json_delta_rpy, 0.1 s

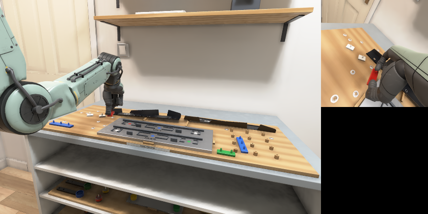R 583 251 56, 0 6 -100, 78 62 4, 18, tips 23 30 129, 23 81 130, 8 53 82, -13 50 72. Base. Camera 70 -389 312, 79 56 -27, 58 -81 3

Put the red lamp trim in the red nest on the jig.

{"arm": {"position": {"x": 0.9, "y": -6.0, "z": 0.7}, "rotation": {"roll": 0.4, "pitch": 0.4, "yaw": 4.2}, "grip": 0.13}}
